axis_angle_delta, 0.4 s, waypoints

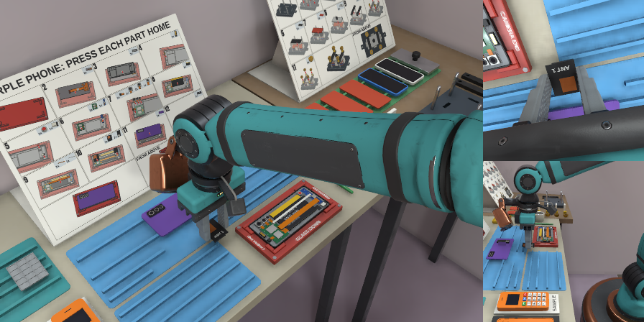R 549 -139 32, 0 0 -100, 36 93 0, 32. Camera 264 336 702, 32 -66 -68, -90 -44 0

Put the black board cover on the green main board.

position: -8.4 -4.9 0.1; rotation: -0.73 0.68 0.03 0.2; gripper: 3.0
